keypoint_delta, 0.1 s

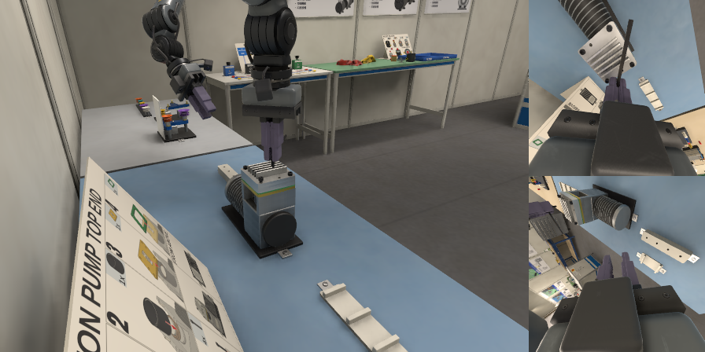R -158 207 880, 53 70 -47, -53 71 47, 20. L 9 220 585, 0 100 0, 94 0 -33, 4. Base. Camera 434, -1 42 91, 100 3 0

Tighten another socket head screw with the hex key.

R500500500 L490500495497500511504500489 B500500500
